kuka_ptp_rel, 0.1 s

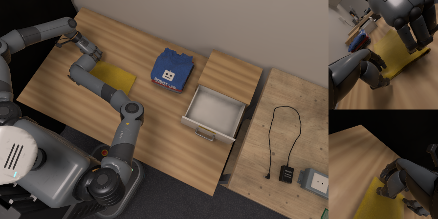R joints 73 -1 -79 72 75 -50 -8, 428 293 63, 0 -7 -100, -6 100 -7, 31, tips 17 23 123, 26 70 124, 6 71 124, -15 71 121. L joints 64 70 -85 73 142 -60 -93, 558 327 43, -1 -6 -100, -6 100 -6, 30, tips 17 -23 123, 26 -70 124, 6 -70 124, -15 -70 121. Torso joints 632. Base. Camera 193 -369 1196, 26 16 -95, 52 -86 0

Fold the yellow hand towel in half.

R: PTP_REL {A1 0.45, A2 -0.40, A3 -0.46, A4 -0.73, A5 0.64, A6 0.52, A7 -0.17}
R: GRIP(30.5)
L: PTP_REL {A1 0.00, A2 -0.07, A3 -0.03, A4 0.04, A5 -0.03, A6 0.10, A7 0.06}
L: GRIP(30.2)
